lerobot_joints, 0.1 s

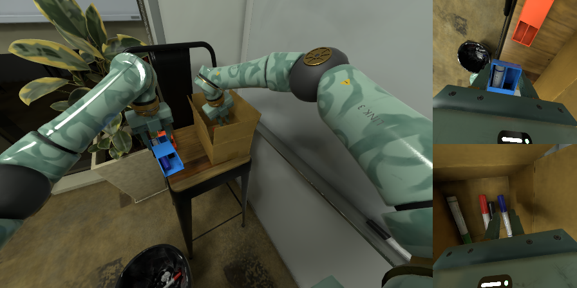R joints 123 16 -126 59 -110 93 3, 706 -244 848, 16 -35 -92, 13 -92 38, 22. L joints 97 3 -60 66 122 -143 -56, 619 23 886, 3 0 -100, 21 -98 0, 55. Torso joints 168. Base. Head -20 43. Camera 226 -29 1204, 68 -26 -68, -35 -94 0
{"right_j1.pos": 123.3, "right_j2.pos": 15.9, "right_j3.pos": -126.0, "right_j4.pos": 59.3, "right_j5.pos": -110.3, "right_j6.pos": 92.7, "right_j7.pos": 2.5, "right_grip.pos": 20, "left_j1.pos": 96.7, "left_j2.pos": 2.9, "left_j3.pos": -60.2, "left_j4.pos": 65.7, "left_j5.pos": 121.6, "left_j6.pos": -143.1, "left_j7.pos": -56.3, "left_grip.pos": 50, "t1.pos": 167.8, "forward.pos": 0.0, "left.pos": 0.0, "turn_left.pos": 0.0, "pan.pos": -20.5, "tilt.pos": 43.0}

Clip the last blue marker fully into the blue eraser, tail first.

{"right_j1.pos": 121.6, "right_j2.pos": 16.6, "right_j3.pos": -126.1, "right_j4.pos": 59.6, "right_j5.pos": -110.9, "right_j6.pos": 91.0, "right_j7.pos": 3.7, "right_grip.pos": 20, "left_j1.pos": 96.7, "left_j2.pos": 3.0, "left_j3.pos": -60.3, "left_j4.pos": 65.8, "left_j5.pos": 121.8, "left_j6.pos": -143.2, "left_j7.pos": -56.2, "left_grip.pos": 40, "t1.pos": 167.9, "forward.pos": 0.0, "left.pos": 0.0, "turn_left.pos": 0.0, "pan.pos": -20.5, "tilt.pos": 43.0}
